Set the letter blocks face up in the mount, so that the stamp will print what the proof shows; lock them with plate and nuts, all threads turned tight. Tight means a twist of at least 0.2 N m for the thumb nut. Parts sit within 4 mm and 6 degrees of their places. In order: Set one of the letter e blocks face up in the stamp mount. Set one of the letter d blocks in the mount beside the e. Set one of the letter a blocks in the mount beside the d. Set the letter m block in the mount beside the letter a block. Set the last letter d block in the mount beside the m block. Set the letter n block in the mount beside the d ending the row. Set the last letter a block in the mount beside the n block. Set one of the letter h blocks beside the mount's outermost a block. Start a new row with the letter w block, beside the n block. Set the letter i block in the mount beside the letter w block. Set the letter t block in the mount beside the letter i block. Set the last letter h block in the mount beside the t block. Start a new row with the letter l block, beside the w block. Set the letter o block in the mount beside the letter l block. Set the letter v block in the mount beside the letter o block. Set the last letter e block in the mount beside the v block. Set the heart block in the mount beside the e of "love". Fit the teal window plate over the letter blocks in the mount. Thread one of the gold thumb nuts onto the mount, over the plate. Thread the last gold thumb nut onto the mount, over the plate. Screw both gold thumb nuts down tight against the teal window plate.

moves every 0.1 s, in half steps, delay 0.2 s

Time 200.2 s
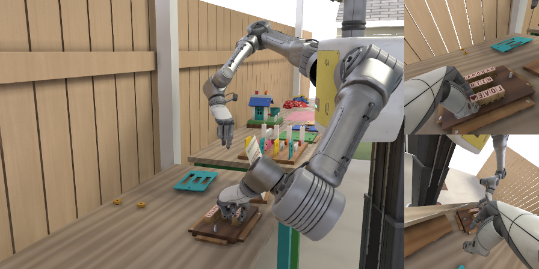C512 R521581604500600500524500403017t515527634i516573636m507547580r489544571e565481676 L524625527514593534592500462008t516467635i517432637m507452568r489454560e547568412

R484412518501536498500t500501500i500499500e562478512 L504496498t500501500
R468448533501562498500t500501500e568494517 L504484498t500504500i500496500
R453478547500584500500e565506517 L501466498
R448498553500594500500 L501444498t500502500m500501504r500501503
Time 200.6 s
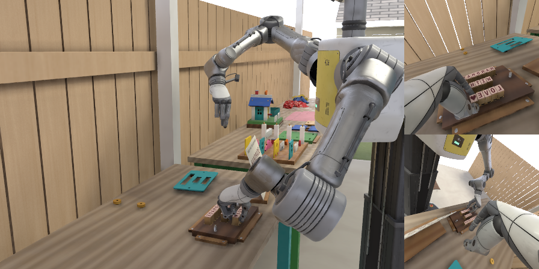C512 R518564607500600501507501400013t515530634i516570635m507547580r489544571e575477678 L524625527514593534592500462010t516467634i517431636m507452568r489454560e547568412

R447508554500596500500 L500430497m500501507r500502506e470460495
R452526548500590503500 L491446489497500500500i499500500m500502508r500503507
R459544541500580503500 L480474477493500502500m500502505r500501506
R461556538500574503500e492534509 L470492468490500505500m500501504r500500505
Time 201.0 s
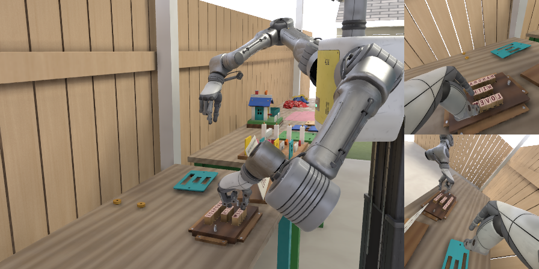C512 R507565618502600501444501417013t515530634i516571636m507547580r489544571e587479681 L524613527513593534592501462014t515470634i517428636m507453573r489455565e544563411

R461568538500572503500e478544510 L459496456488502508500r500500503
R464578538502572504500e462550507 L448496444485502508500
R463588539502576504500 L442498436482502508500m500499502
R456600544500586503500 L438498435482502511500
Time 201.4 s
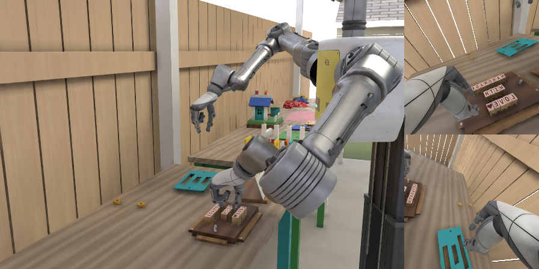C512 R498577627502600500410502457013t515530634i516571636m507547580r489544571e586485683 L516612519510596527592501461013t515470634i516428636m507455578r489456571e541555408

R456612544500584503500 L445498441484502510500r500500501
R464616535502568504500 L463498460489500506500m499499501
R477616523502546504500e431582485 L483498480495500503500
R492612509500524503500 L497498492
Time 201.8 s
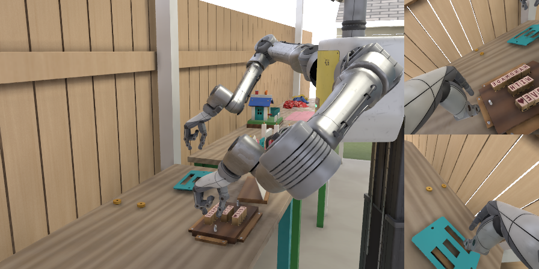C512 R489601637501600500401501517013t515530634i516571636m507547580r489544571e570502682 L503612506504599515592502460013t515470634i516428636m507454580r489457571e540543402

R500596503502508501500 L503498497499500502500
R504566498
R503534497
hold
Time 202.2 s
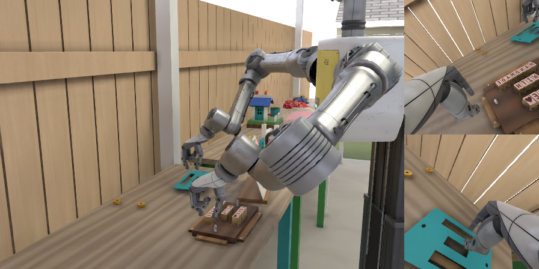C512 R487619638501600500404501528013t515530634i516571636m507547580r489544571e563513680 L503612505503599514592502460014t515470634i516428636m506453580r489457572e540542402

R504502498
hold
hold
R501504498
